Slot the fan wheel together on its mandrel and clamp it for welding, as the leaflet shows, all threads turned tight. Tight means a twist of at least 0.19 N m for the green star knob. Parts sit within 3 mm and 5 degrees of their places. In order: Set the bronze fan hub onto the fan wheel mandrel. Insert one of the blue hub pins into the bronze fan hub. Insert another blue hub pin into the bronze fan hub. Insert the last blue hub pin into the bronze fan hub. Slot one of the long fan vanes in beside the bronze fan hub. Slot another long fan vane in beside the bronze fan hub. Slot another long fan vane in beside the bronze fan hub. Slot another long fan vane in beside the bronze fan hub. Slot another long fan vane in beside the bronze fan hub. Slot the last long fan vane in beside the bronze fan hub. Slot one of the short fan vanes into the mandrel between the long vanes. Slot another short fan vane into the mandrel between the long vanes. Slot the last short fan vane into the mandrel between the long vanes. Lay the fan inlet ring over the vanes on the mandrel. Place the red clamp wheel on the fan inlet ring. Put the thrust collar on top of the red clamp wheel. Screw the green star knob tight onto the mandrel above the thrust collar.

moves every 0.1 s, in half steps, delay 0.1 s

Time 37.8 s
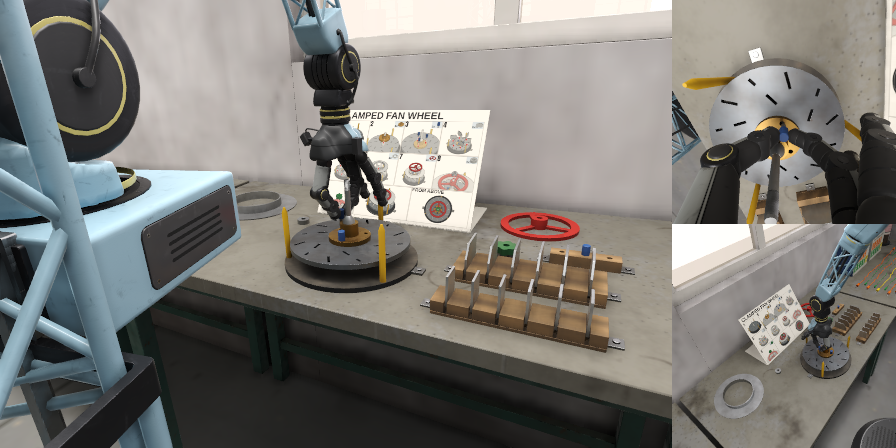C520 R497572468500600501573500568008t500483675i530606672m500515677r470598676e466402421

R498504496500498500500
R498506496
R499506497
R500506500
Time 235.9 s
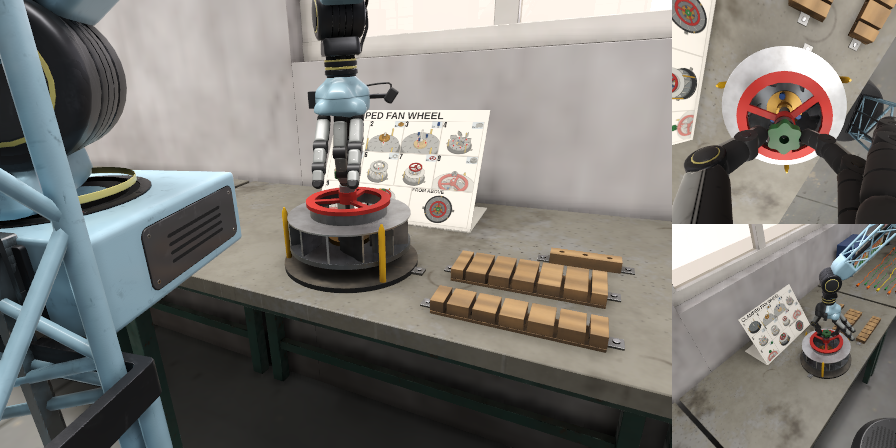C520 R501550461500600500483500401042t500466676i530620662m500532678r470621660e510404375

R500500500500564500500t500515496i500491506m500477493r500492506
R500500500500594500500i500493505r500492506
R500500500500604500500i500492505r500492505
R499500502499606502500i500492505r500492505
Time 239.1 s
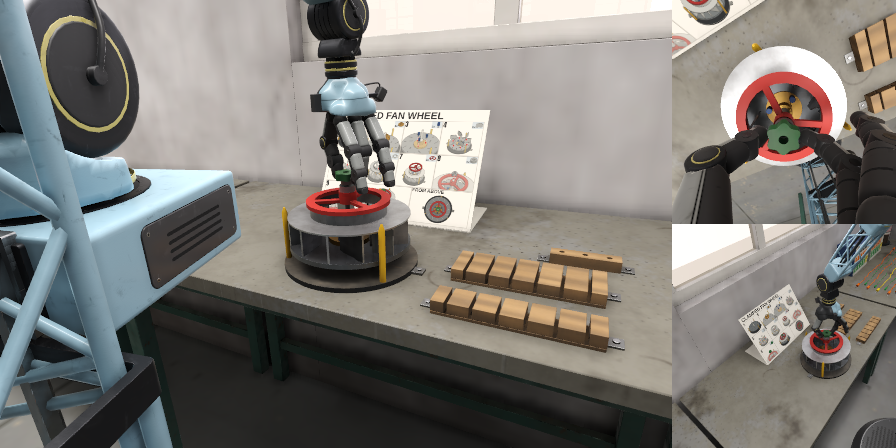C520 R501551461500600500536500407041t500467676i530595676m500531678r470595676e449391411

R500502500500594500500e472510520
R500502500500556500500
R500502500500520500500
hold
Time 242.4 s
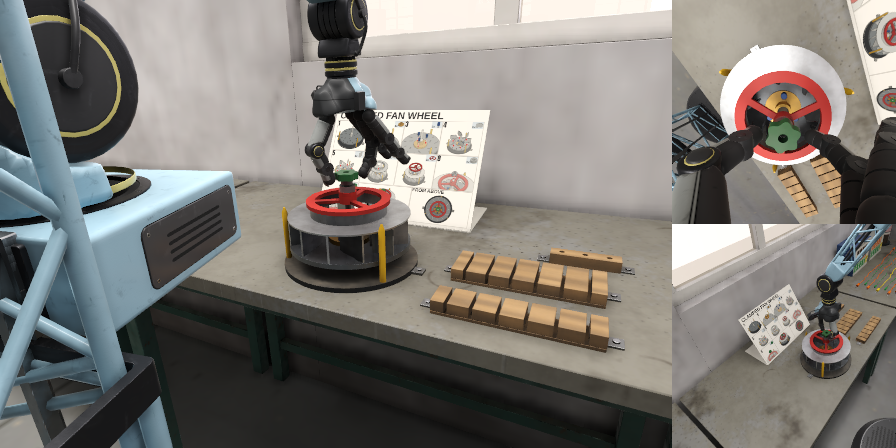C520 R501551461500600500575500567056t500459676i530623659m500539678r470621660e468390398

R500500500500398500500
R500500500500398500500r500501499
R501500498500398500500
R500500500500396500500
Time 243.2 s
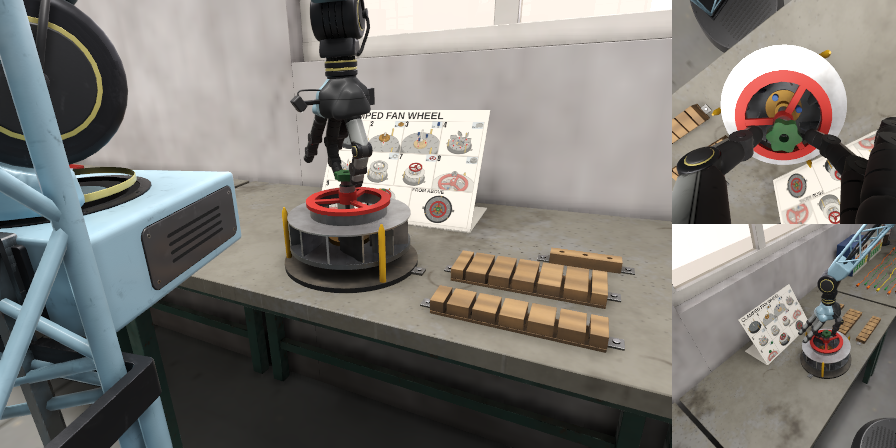C520 R501551461500600500440500580056t500459676i530623659m500539678r470625657e482391390

R501500498500394500500
R500500500500394500500
R500500500500394500500
R500502500500394500500
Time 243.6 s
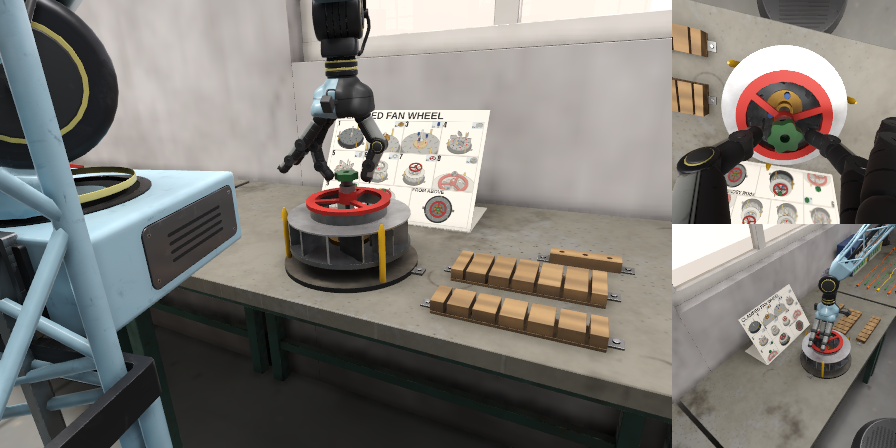C520 R501550461500600500401500516056t500459676i530623659m500539678r470625657e491394385

R502502501501394498500e549520473
R500500500500394500500
R500500500500394500500
R500500500500394500500
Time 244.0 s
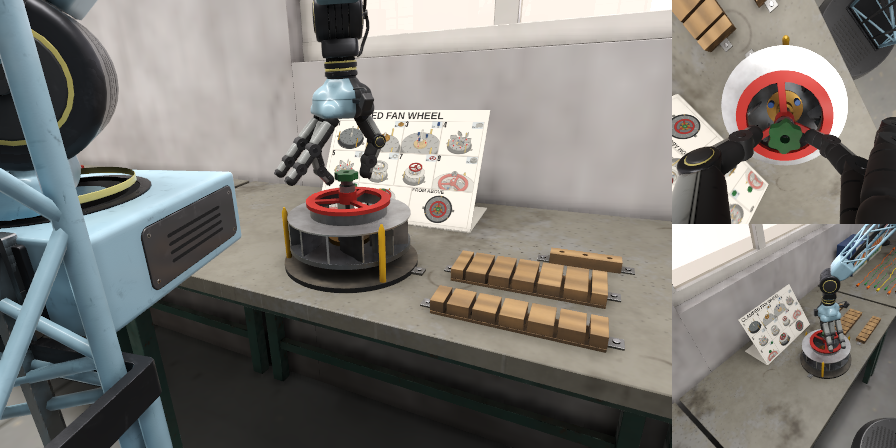C520 R501551461500600500417500444056t500459676i530623659m500539678r470625657e501399380

R498500499500396500500
R498500499500398500500
R500502500500424500500
R502500501500462500500
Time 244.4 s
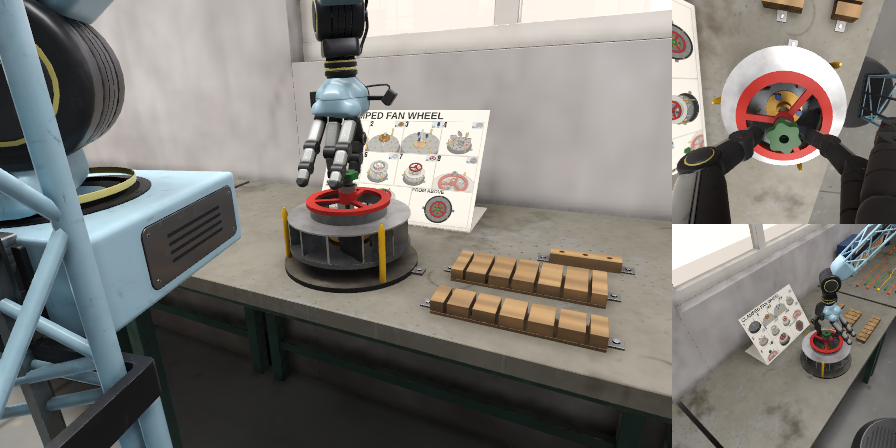C520 R501551461500600500476500403056t500459676i530623659m500539678r470625657e510404375

R500500500
hold
Ri500502498
Rt500504500m500496500
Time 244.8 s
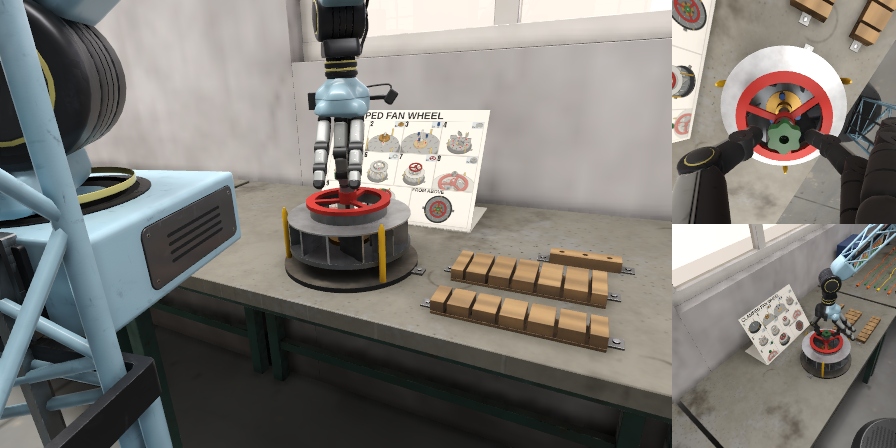C520 R501551461500600500485500401056t500459676i530623659m500539678r470625657e511405375

Rt500505500m500495500
Rm500495500
Rt500505500m500495500
Rt500505500m500495500
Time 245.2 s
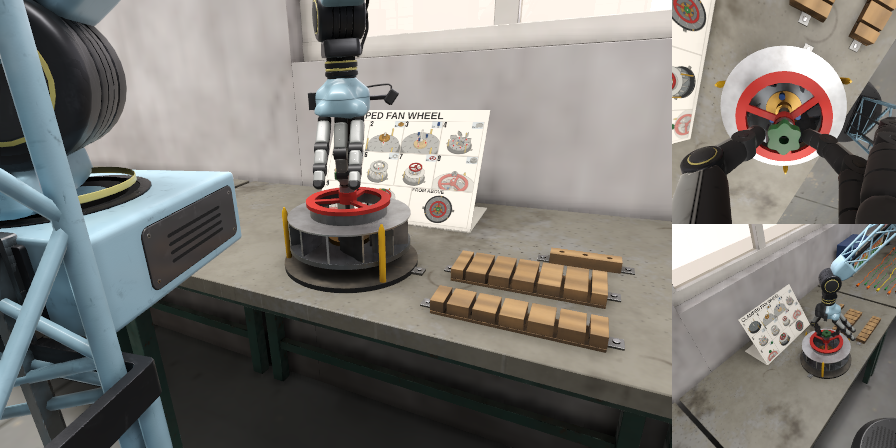C520 R501551461500600500485500401047t500463676i530622659m500534678r470625657e511405375

Rt500505500m500495500
Rt500501500m500498500
Rt500507498i500501499m500488496r500497503
Rt500514496i500497502m500477493r500493506
Rt500518495i500493506m500471490r500493506
R499498502500526500500i500492506r500492506
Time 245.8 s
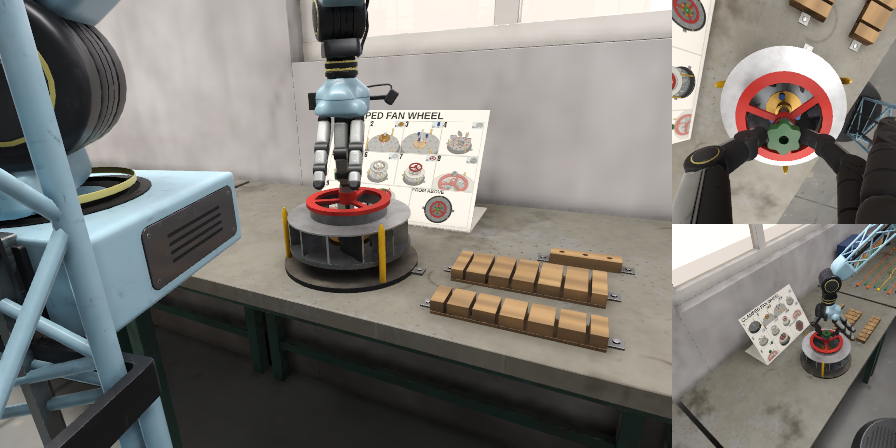C520 R501551461500600500485500401041t500466675i530618663m500531678r470621660e511405375

R499498502500566500500t500519494i500494505m500472490r500492506
R499500502500594500500i500495504r500492506
R499498502500602500500i500494504r500492505
R499498502500604500500t500518495i500496503r500492505
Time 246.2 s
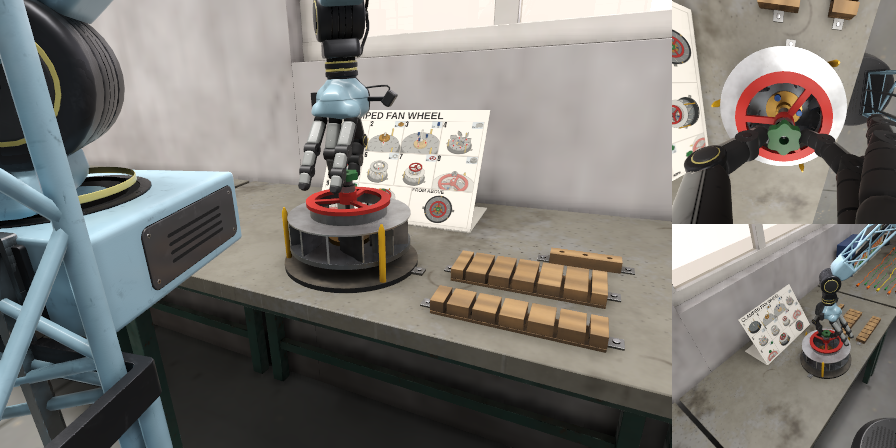C520 R501551461500600499441499419040t500467675i530611668m500531678r470612667e503400379

R499498502500606500500i500498501r500492505
R499498502500606500500r500492505
R501498503500606500500r500492504
R501498503501606498500e459484522
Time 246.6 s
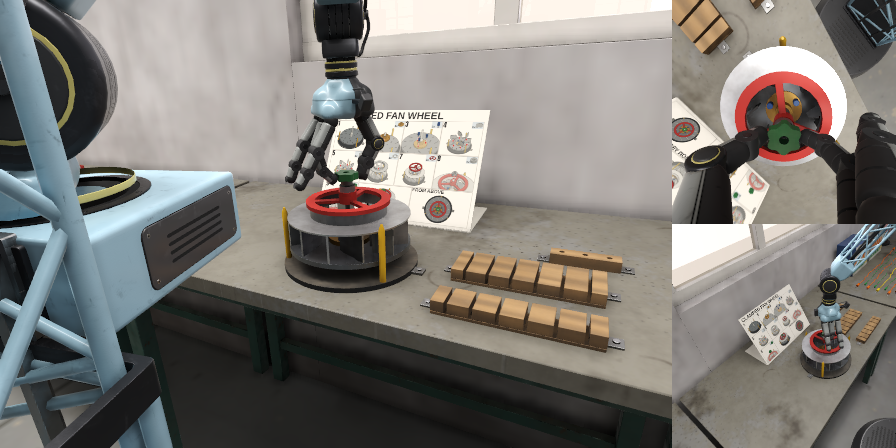C520 R501551460499600499402499481040t500467675i530604673m500531678r470603673e493395384

R501500503501608498500
R501498503502606501500r500496502
R502498504502604501500
R503500502500604500500
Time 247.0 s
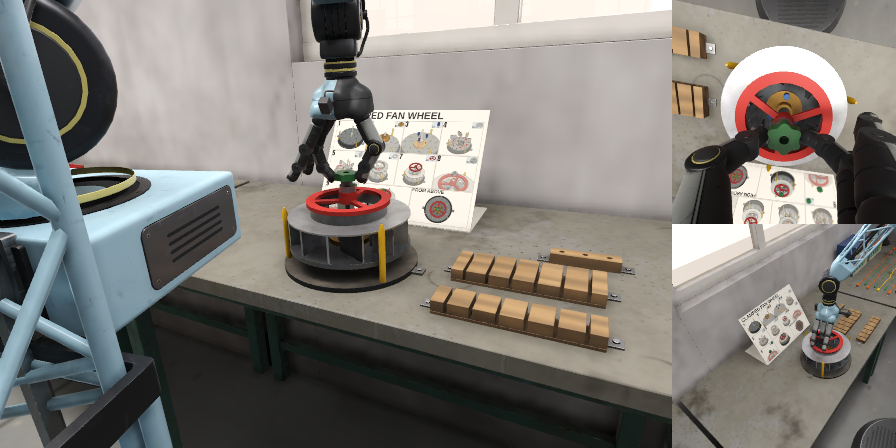C520 R501551460499600500415499553040t500467675i530603673m500531678r470597675e485392389

R503498502500604500500
R503500502500606500500
R503500502500606500500
R503498502500604500500
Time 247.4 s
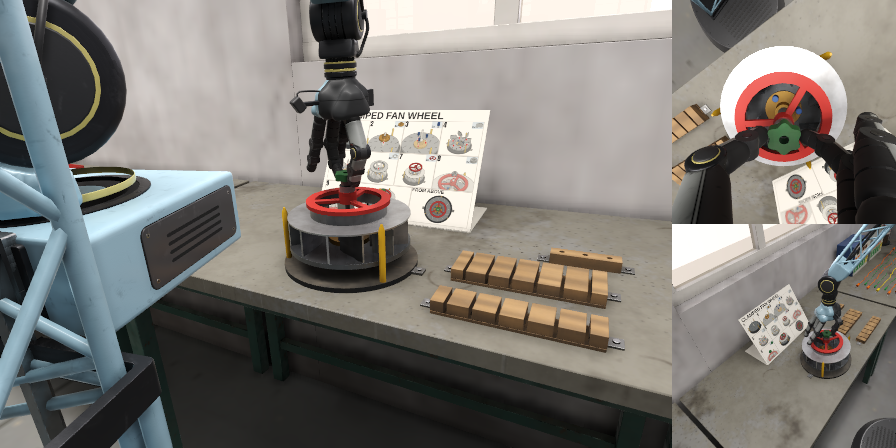C520 R501551461500600500473500596040t500467676i530603673m500531678r470595677e477391393

R503500502500604500500
R504500500500604500500
R504500500500604500500
R504500500500604500500
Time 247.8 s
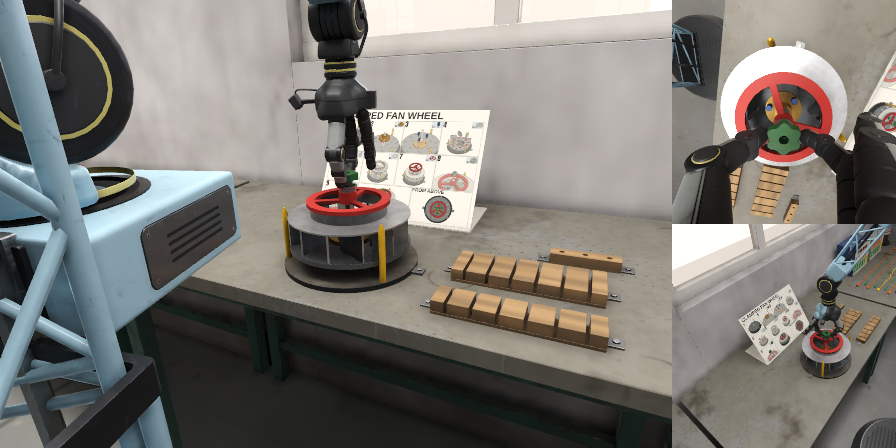C520 R501551461500600500545500589040t500467676i530603673m500531678r470595677e470390398

R503500499501604498500
R504500498501606498500
R504500498500606500500
R504500498500604500500
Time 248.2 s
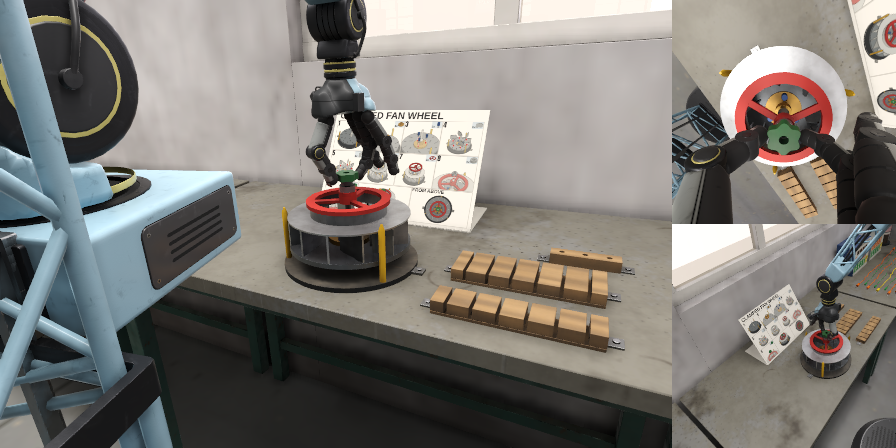C520 R501551461500600500594500535040t500467676i530603673m500531678r470595677e463390402

R504500498500604500500
R501500498500604500500e474502517
R501500498500604500500
R501500498500604500500
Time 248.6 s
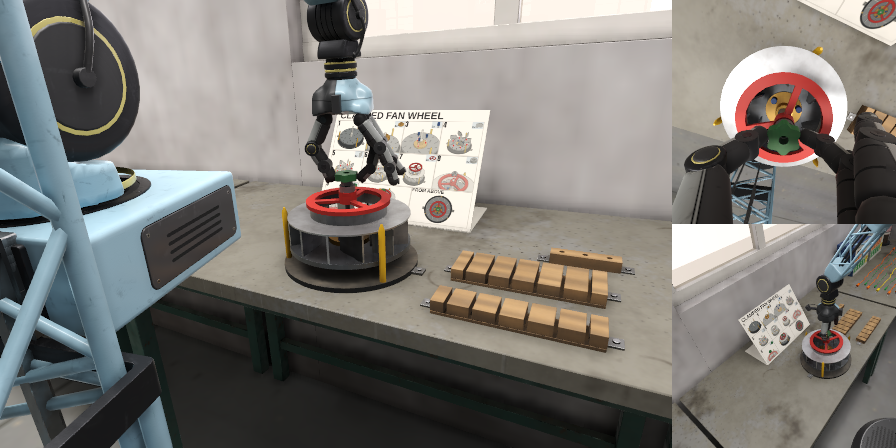C520 R501551461500600500593500463040t500467676i530603673m500530678r470595677e457390405

R499500497500604500500
R501500498500604500500
R501500498500604500500
R498500499500604500500
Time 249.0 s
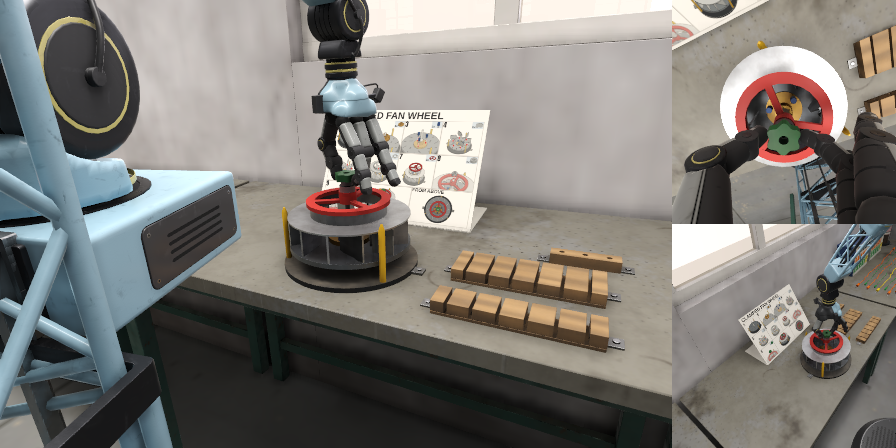C520 R501551461500600500543500410040t500467676i530603673m500530678r470595677e450391410

R498500499500604500500
R500500500500604500500
R499500502500606500500
R499500502500600500500
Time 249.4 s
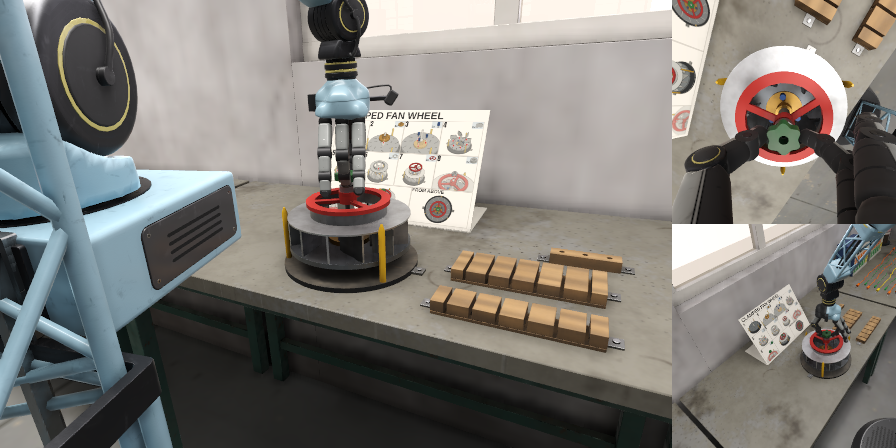C520 R501551461500600500471500404039t500468676i530603673m500530678r470595677e442393415

R500500500500566500500
R502500501500528500500
hold
hold
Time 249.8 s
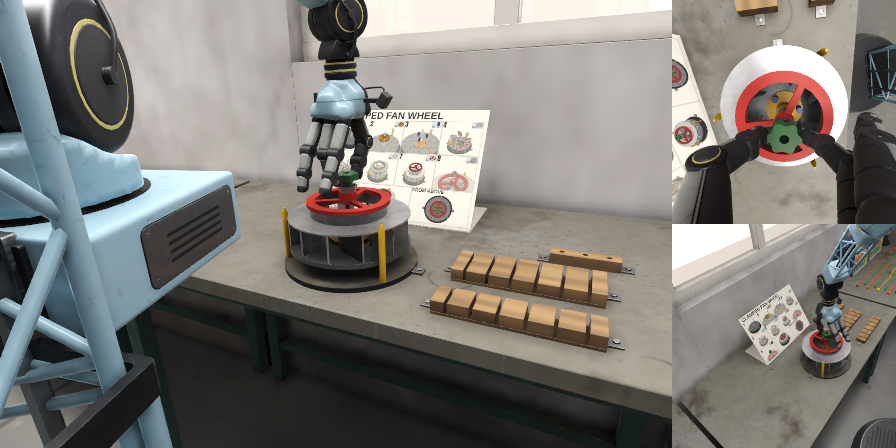C520 R501551461500600500438500422040t500468676i530603673m500531678r470595677e438395418

Rt500513496i500504498m500478494
Rt500505499i500501499m500492499
Rt500499500i500499500m500500501
Ri500499501m500501500
